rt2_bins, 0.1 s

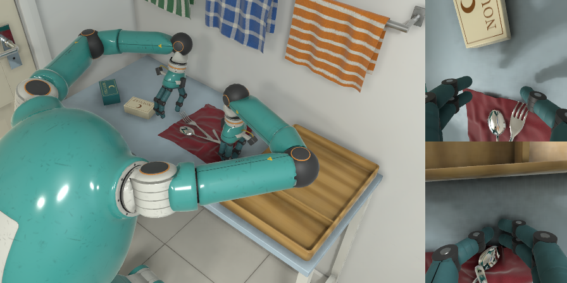R 470 -163 18, -1 0 -100, -100 1 1, 5, tips 0 -12 145, 12 11 147, -12 10 146. L 487 129 42, -31 0 -95, 95 0 -31, 65, tips 0 42 146, 12 -40 147, -12 -41 147. Base. Camera -294 -730 966, 56 47 -68, 65 -76 1

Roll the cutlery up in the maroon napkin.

0 128 128 128 128 128 128 245 128 128 128 128 128 128 128 128 128 128 128 128 128 128 128 126 128 126 128 128 130 128 128 130 128 128 128 128
